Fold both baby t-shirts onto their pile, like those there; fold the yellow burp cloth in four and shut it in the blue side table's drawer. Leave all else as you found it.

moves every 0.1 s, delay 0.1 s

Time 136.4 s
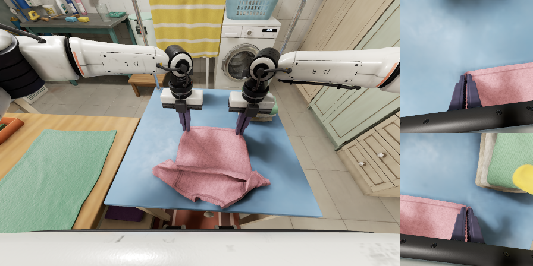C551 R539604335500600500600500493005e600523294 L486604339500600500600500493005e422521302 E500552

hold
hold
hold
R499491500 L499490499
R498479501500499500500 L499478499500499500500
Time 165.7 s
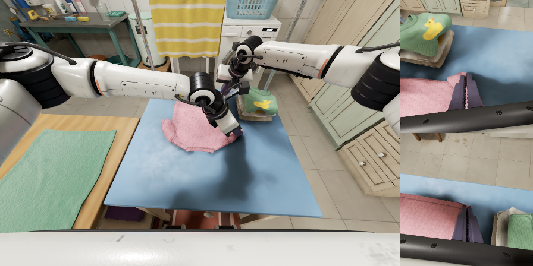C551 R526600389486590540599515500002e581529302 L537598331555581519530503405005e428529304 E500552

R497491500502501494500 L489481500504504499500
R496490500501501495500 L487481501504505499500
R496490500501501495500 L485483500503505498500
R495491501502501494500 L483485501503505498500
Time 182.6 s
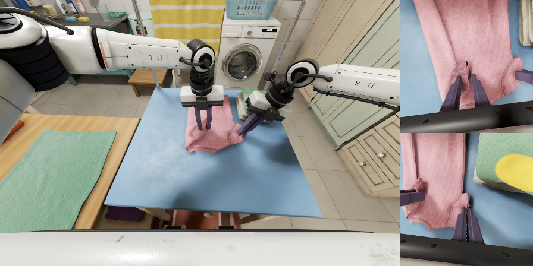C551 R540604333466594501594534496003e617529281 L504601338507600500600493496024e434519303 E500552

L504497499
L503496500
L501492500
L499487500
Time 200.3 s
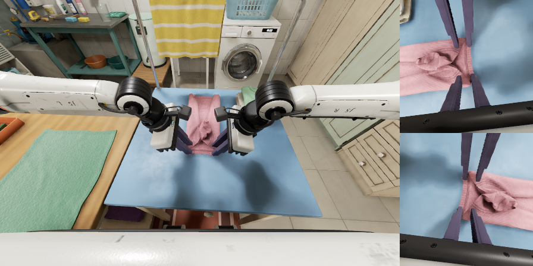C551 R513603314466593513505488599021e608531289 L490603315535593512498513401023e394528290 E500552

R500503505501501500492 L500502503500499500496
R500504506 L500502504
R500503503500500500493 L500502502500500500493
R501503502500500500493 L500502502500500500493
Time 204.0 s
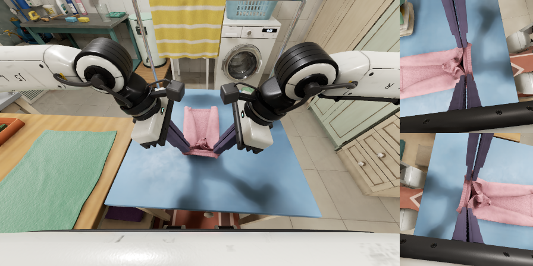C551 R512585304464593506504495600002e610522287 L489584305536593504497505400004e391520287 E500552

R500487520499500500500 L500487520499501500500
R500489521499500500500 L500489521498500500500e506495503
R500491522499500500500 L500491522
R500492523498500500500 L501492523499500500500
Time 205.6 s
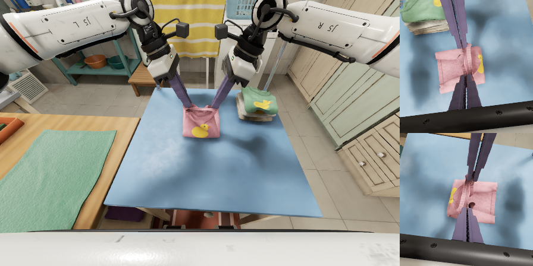C551 R512578344464593497502504600002e593522298 L489577345536593495495496400004e410521298 E500552

R500513520499500500500 L500512520499500500500
R500514518499500500500 L500514519499500500500
R500514517499500500500 L500515517499500500500
R500516516499500500500 L500516515
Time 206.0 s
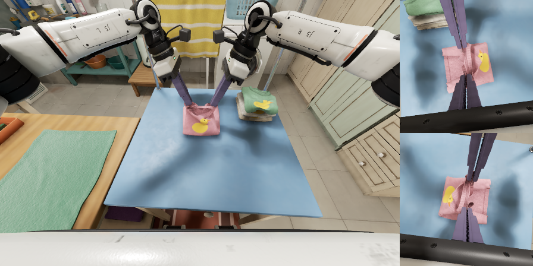C551 R512583353464593495502506600002e586526301 L489583354536593492495494400004e418525301 E500552

R500517514499500500500 L500516514499500500500
R500518512499500500500 L500517513499501500500
R500518512499500500500 L500518512499501500500
R500518510499500500500 L500519510
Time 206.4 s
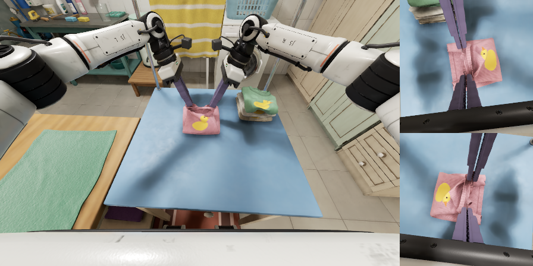C551 R512591359464593493502508600002e579530303 L489590360536593490494491401004e425529303 E500552

R500518508499500500500 L500519508499500501500
R500515505 L500514506
L500507502
hold
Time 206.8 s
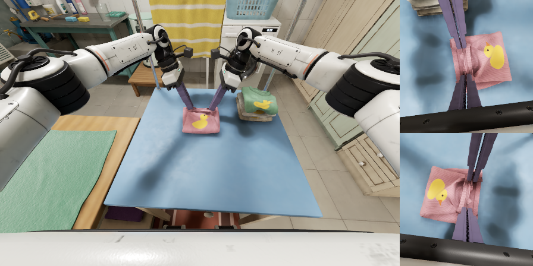C551 R512598363464593491502510599002e574534304 L489598364535593488494489401004e433533304 E500552

R500500500
L500500501
hold
hold
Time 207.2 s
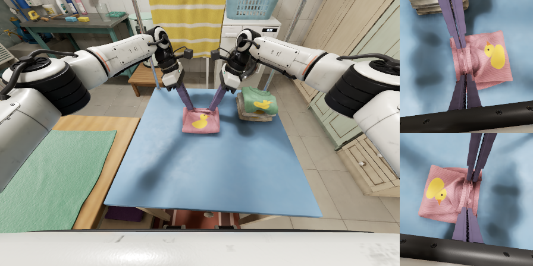C551 R512599363464593491502510600002e574534304 L489598364535593488494490401004e433533304 E500552

R500501503 L500501503
R500503506499500500510 L500503506500500500504
R500503505499500500506 L501503505
R500501504500500500512 L501501503500500500510
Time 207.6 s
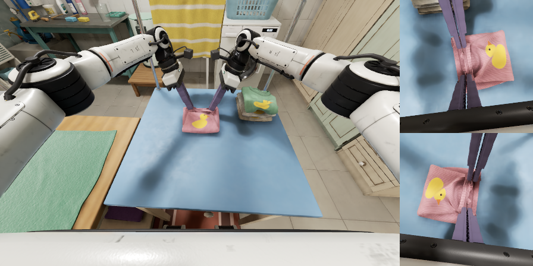C551 R512599364464593491502511599002e572534305 L489599366535593488494490401004e435534305 E500552

R500501503 L500501503
R500501503501500499507 L500501503500500500505
R500501504503500499500 L500501504503499500500
R500499505506501500505 L500500505506499500505
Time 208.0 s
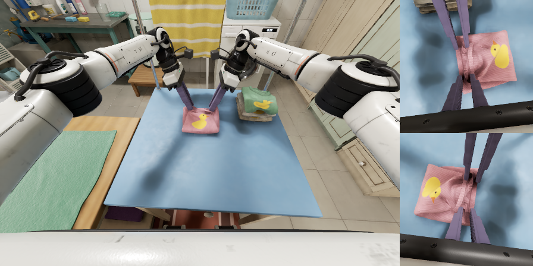C551 R512600366464593491502510599019e570535305 L489599367535593488494490401019e438534305 E500552

R500499505507501500500 L500500505507499500500
R501500505506501500500 L501499505506499499500
R500500505 L500499506
R500499506 L500499506
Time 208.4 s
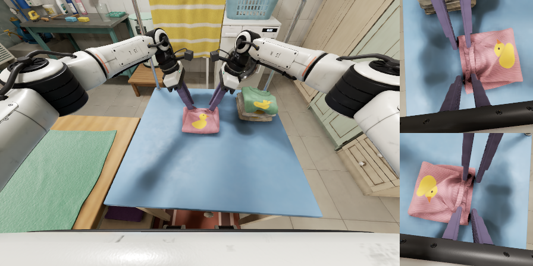C551 R512600368464593500503501600024e575534304 L489599369536593498496499400024e430534304 E500552

R500499506501500500500 L501500505
R500499506 L500500505
R500499506 L500499506
R500498506 L500498506
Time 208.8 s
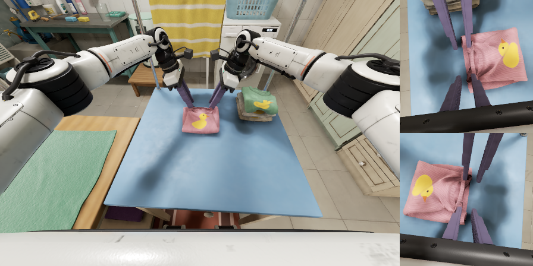C551 R512599371464593501503500600024e573534304 L489599372536593498496499400024e434534304 E500552

R502493504 L499493504
R504487502 L497487503
R505484501 L495484502
R505486501 L496485501
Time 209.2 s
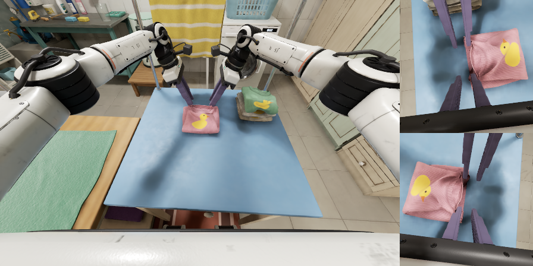C551 R513596372464593501503500600024e571533305 L489596374536593498496499400024e438532305 E500552

R502492500 L497492500
hold
L500500500
R500500500
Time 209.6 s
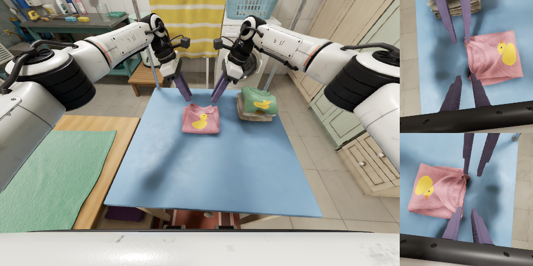C551 R514592373464593501503500600024e572531305 L487592374536593498496499400024e437530305 E500552

L501500500501500500504
R504497497 L502498497500496501500
R510492492500500500503 L503494492497491503508
R514488489501501501500 L505492488496488504500
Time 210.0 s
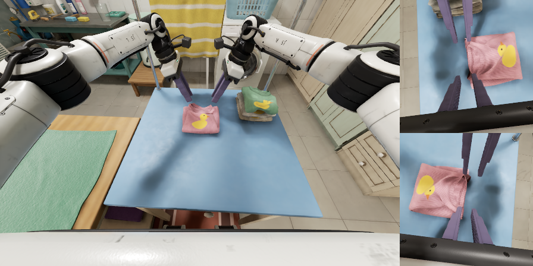C551 R515591372464593501503500600024e573530304 L488591373535594499500499400033e435530304 E500552

R515487488501501501504 L506492486496487504504
R515488488501500501500 L505492487496487504500
R514488488 L506493487496487504504
R514489487501500500500 L506493487496487504500
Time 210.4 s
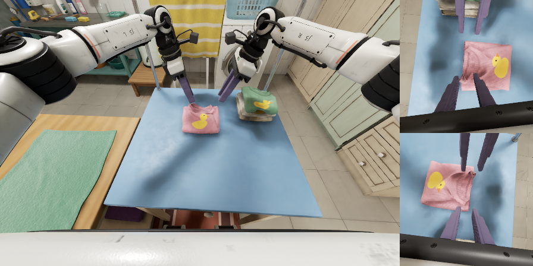C551 R522586366463593504504498600028e586528301 L491588367529596500520494402041e431526304 E500552

R513491486501500500504 L506494487496487504500e501487499
R510494484 L506497487496487504500e503489500
R507497482501500500503 L507500487497487505500
R504500480502500500500 L507502487498487506500
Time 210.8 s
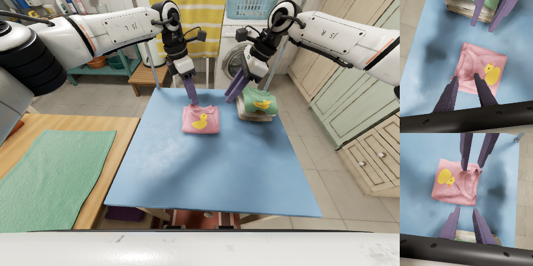C551 R527582360463593505504496600035e595526297 L493586361523597499540490409040e430521303 E500552

R503502478502500499500 L507504487498487506503
R502502477501501499500e517495488 L507505487498487506500
R501502478502501499504 L508505487498487506504
R502503478 L507505487498487507500
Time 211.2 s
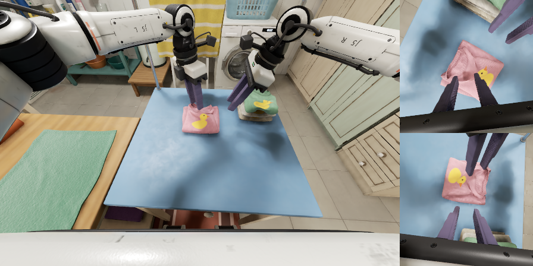C551 R528583350464593509505492600039e604525291 L497587355513599501559493419040e433518303 E500552

R502503478501500500503 L507505487498487507500
R502503477502500499500 L506508491499490504500
R502503477502500499500 L502514496
R502503478502500499500 L500517499
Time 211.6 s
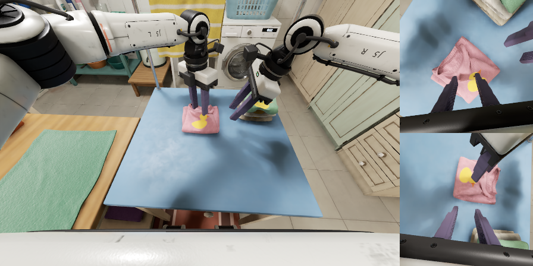C551 R529584340466593513505489599042e611525286 L499591351505600500572496430044e438517303 E500552

R502503478 L500518500
R501502484501500500500 L500516500
R501501493500500500503 L500512501
L500510501
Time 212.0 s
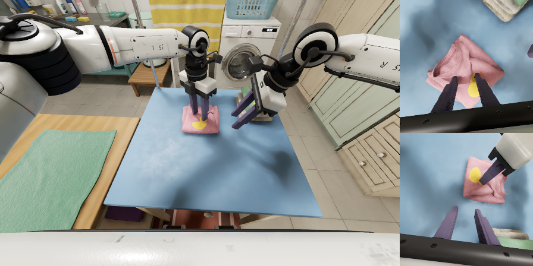C551 R530585332466593515506486599042e616525282 L499598351506600500572496430044e437521304 E500552

L500510500
R499500500500500500500 L500507500
R499500500500500500503 L500503500
hold
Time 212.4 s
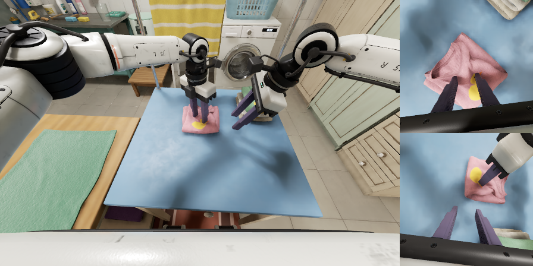C551 R530585332466593515506487599045e616525282 L499601351506600500571496430044e438523304 E500552

hold
L499496500
L499487500
L499481500
L499480500
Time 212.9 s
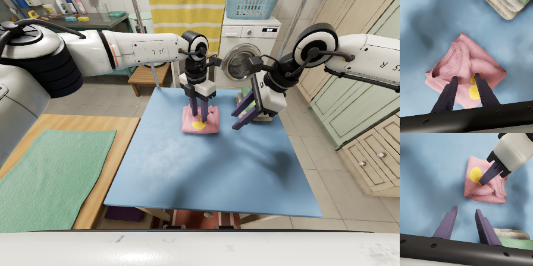C551 R530585332466593514506487599045e616525282 L499599351506600500571496430044e437522304 E500552

L498481500
L498480500
L499485500
hold
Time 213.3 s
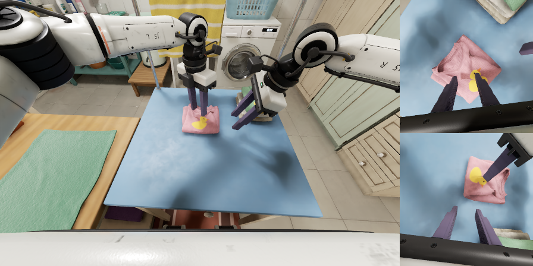C551 R530585332466593514506487599045e616525282 L498590351506600500571496430044e436517303 E500552

hold
hold
hold
L490491501503497500500
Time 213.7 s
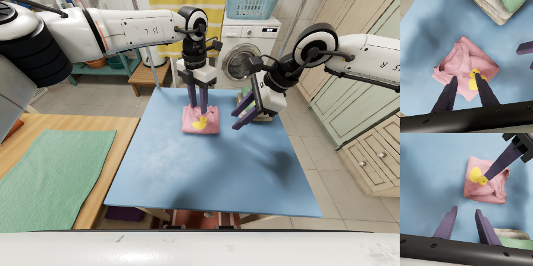C551 R530585332466593514506487599045e616525282 L498588351506600500571496430044e437517303 E500552

L480482503506493499500
L476478503508492498500
L477479503508492498500
L477479504507492499500
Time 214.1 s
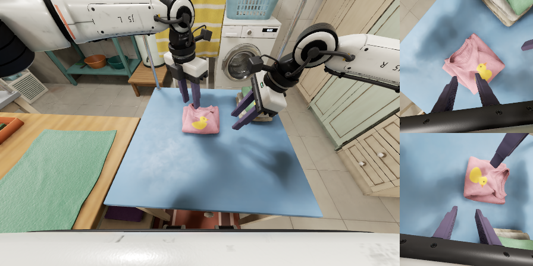C551 R530585332466593514506487599045e616525282 L490581352507599510578501437044e427512301 E500552

R499500500 L477479504507492499500e476483488
R493500501500500498500 L477479503507492498500
R486501501500500496500 L478478504507493498500
R483501501500500496500 L479479505507493499500
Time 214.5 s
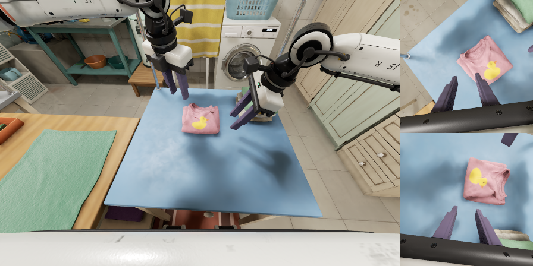C551 R528585332468594514505487599045e614525283 L480571353508597523585506448044e415505295 E500552

R483500501500501497497 L483478505507492499500
R484501500500501496500 L486477507507493498500
R484502501500500496500 L489477508507495497500
R483503501500500496500 L491477510507496498500
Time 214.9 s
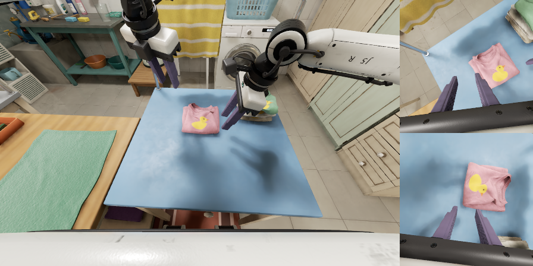C551 R520586332474595514505486599045e606522289 L472561356507594534590508458044e407500290 E500552

R484505501500500495500 L494476510507496498500
R484506502500500495500e476493513 L495476510507496497500
R483506503500501495500 L495476511507495497500
R483505502500501495500 L496476511507495497500
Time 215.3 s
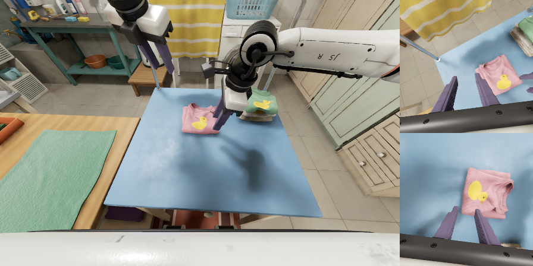C551 R513588333481597514505487599042e597520295 L469551361508589545593509465044e404498286 E500552

R484506501500500495500 L496475511507496497503
R484506502500500495500 L495476511507496497500
R484506502500500495500 L495476511507495497500e498491493
R484507502500500495500 L496475511508495497500
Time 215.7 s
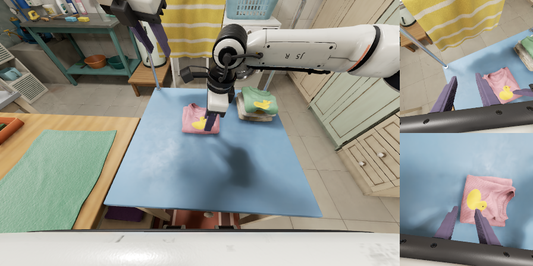C551 R505590334489598514504486599042e585519300 L467540366509583555596508472047e402495284 E500552

R485508502500501495500 L496476511508496498500
R490511502 L495476511507496498500
R495515502 L495476511507496497500
R498517502 L496476511507496497500
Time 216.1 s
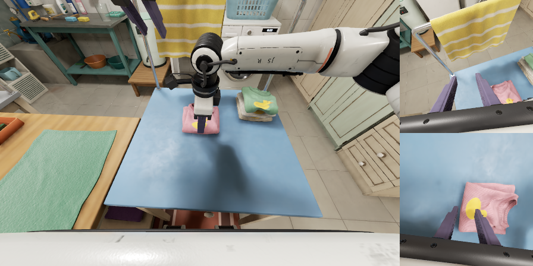C551 R500595335495599514504486599042e575520303 L465529370508576564598507480047e402492282 E500552

R498517501 L496476511507495497503
R499513501 L496476511508495497500
R500509500 L496475511508496497500
R500508500 L495475511507496497500
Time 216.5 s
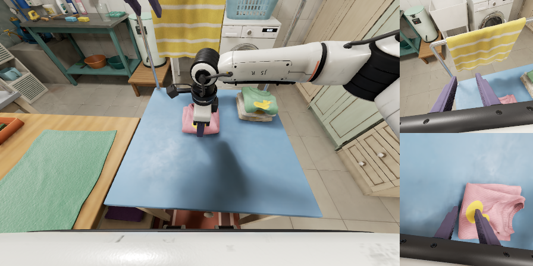C551 R500601335495599514504486599042e574523304 L463518375507568573599504487050e402490280 E500552

R500508500500500500495 L495476511507495497500
R500505501 L496476511507495498500
R500503501500499500489 L496478510507496498500e504493496
R500503502 L497487507
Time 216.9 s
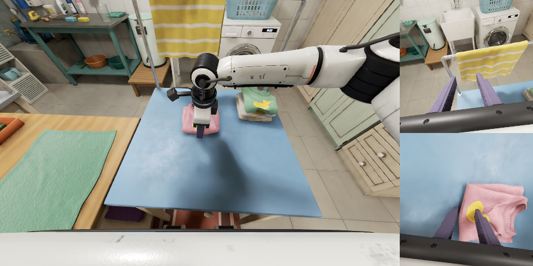C551 R499603336495599515504485599033e574524304 L461507380504560580600501495050e403488280 E500552

R501503501499500500492 L499496502
R501503502
R501503501499500500494
R501503502
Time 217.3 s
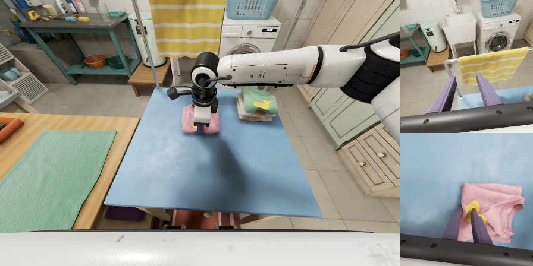C551 R500603337495599515504485599018e573524304 L461505381503558582600500496050e404487279 E500552

R501504501499500499495
R501503501
R501503502499500500493
R501504502499500500493
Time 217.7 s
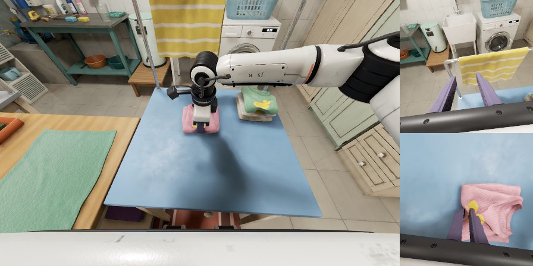C551 R500603338496599515503485599006e573524304 L461505381503558582600500496050e404487279 E500552

R501504502
hold
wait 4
L500501502
hold
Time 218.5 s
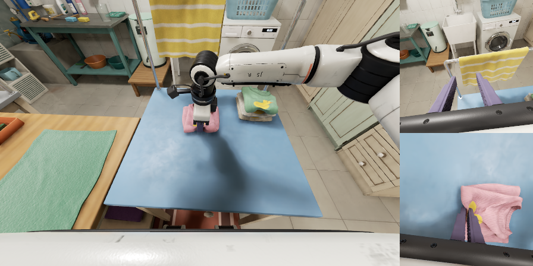C551 R499603338496599515503486599005e572525304 L461505381503558582600500496050e404487279 E500552

hold
hold
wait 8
R501496503503500500500
R501489505507500499500
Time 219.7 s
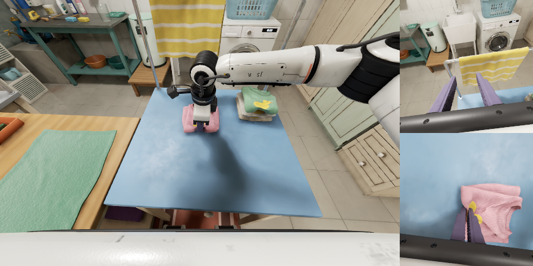C551 R499603338496599515503485599005e572525304 L461505381503558582600500496050e404487279 E500552

R501485506509501499500
R501482506509501499500
R501482507509500499500
R500482507509500499500
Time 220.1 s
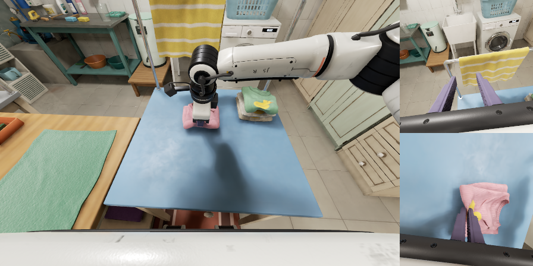C551 R500596341497596528504472596005e573520303 L461505381503558581600500496050e404487279 E500552

R501482508508500499500
R501482509508500499500
R501482510507500499500
R501482511507500499500
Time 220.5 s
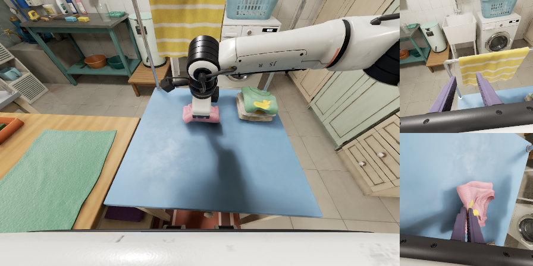C551 R500588345499592540503460592005e574515302 L461505381503558581600500496050e404487279 E500552

R502482511508501499500e499487497
R502481511508501499500
R501481511507500499500
R502482511507500499500
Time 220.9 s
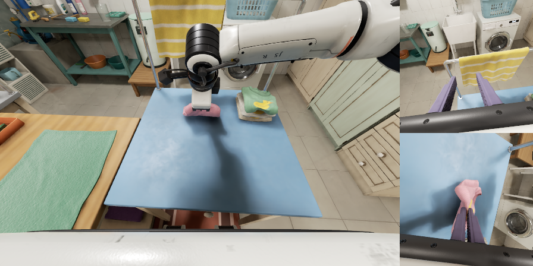C551 R501580350500586551504449586005e574510301 L461505381503558582600500496050e404487279 E500552

R502482511508500499500
R503482511508500499500
R505482510507500499500
R506483510507501499500
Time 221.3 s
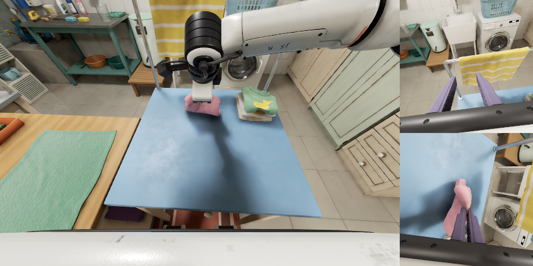C551 R502572354501580560503440580005e574506300 L461505381503558581600500496050e404487279 E500552

R509484510506500499500
R512486509503500499500
R514486508502500500500
R515486508502500500500
